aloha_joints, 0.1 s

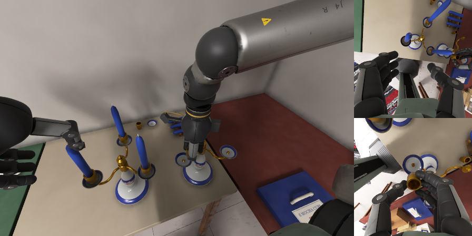R joints 143 38 -122 134 -64 32 -149, 385 -171 237, -1 1 -100, 87 -50 -1, 24, tips 0 -19 145, 23 14 145, 0 22 147, -23 11 144. L joints 156 43 -95 136 -73 43 -70, 351 120 402, 32 -13 -94, 9 -98 17, 64, tips 0 42 145, 23 -40 147, 0 -40 147, -23 -40 147. Torso joints 685. Base. Camera 133 -29 620, 71 -25 -66, -34 -94 0
[2.728, 0.751, -1.657, 2.381, -1.277, 0.746, -1.227, 0.51, 0.000, 0.042, 0.145, 0.023, -0.040, 0.147, 0.000, -0.040, 0.147, -0.023, -0.040, 0.147, 2.497, 0.672, -2.128, 2.334, -1.122, 0.555, -2.603, 0.19, 0.000, -0.019, 0.145, 0.023, 0.014, 0.145, 0.000, 0.022, 0.147, -0.023, 0.011, 0.144, 0.685, 0.000, 0.000, 0.000]

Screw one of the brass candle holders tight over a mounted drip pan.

[2.728, 0.751, -1.657, 2.381, -1.277, 0.746, -1.228, 0.51, 0.000, 0.042, 0.145, 0.023, -0.040, 0.147, 0.000, -0.041, 0.147, -0.023, -0.039, 0.147, 2.465, 0.633, -2.120, 2.328, -1.106, 0.510, -2.572, 0.07, 0.000, -0.009, 0.140, 0.023, 0.010, 0.144, 0.000, 0.007, 0.142, -0.023, 0.012, 0.144, 0.685, 0.000, 0.000, 0.000]
